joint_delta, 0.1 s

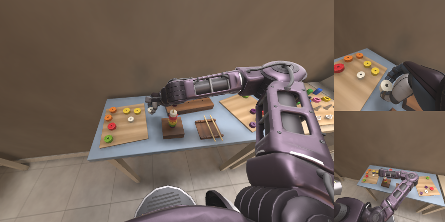R joints 99 42 -104 126 52 -58 101, 471 -18 971, -2 37 -93, 100 6 0, 24, tips 12 21 104, 20 57 105, 5 57 105, -8 34 50, -18 34 45. Torso joints 633. Base. Camera 127 -18 1351, 64 -13 -76, -20 -98 0

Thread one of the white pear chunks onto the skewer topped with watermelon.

R550550496475569506456485t501506498i500497499m500497499r500500500l500500500 T502 B500500500
